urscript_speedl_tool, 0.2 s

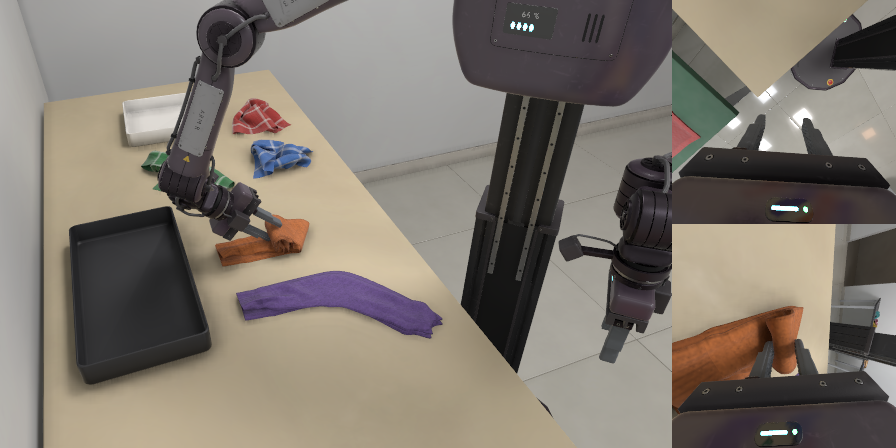R -142 757 1002, 70 66 25, 63 -75 22, 30. L 390 622 565, 1 100 0, 39 0 92, 52. Base. Camera 803, 0 60 80, 100 0 0

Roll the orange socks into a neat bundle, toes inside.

speedl(in_tool([0.004, -0.003, -0.062, 0.17, -0.02, -0.02]), a=5) # right
rq_move(186) # right
speedl(in_tool([0.000, 0.000, 0.000, 0.00, 0.00, 0.00]), a=5) # left
rq_move(133) # left
set_base([0.000, 0.000, 0.00])
